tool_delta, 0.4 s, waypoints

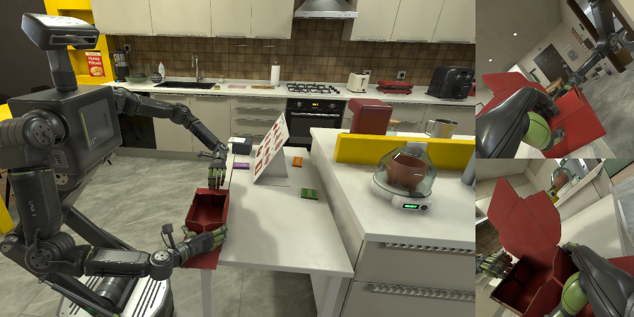R -106 616 716, -2 21 98, 100 -3 3, 96, tips 15 -27 114, 21 122 113, 4 121 117, -12 121 112, -25 116 93. L -97 580 925, -4 77 -64, 3 64 77, 26, tips 15 -29 123, 21 -68 124, 4 -72 125, -12 -74 122, -27 -75 109. Base. Camera 1394, 1 43 90, 100 -2 0

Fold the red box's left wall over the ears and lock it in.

R485493508502506508500t501514507i500495502m500493503r499499501l497499501 L499506518478500500494t500495499i500501500m500502500r500508500l500508500 B500500500
